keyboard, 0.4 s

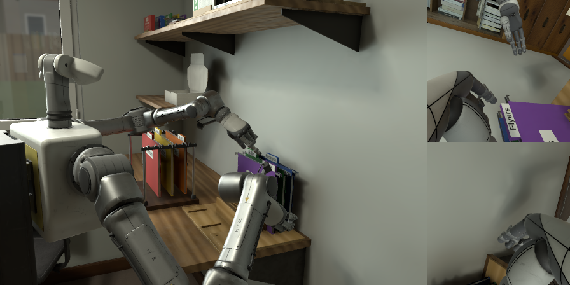R 205 406 1002, 31 18 94, 61 71 -34, 104, tips 9 -10 133, 25 112 135, 7 113 135, -11 113 131. L 139 307 1273, 57 79 22, -43 6 90, 70, tips 9 8 133, 17 -110 135, 7 -47 80, -11 -43 71. Base. Camera 619, 0 22 98, 100 -2 0

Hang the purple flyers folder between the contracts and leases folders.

L> d57 f1 s27 i1 x1
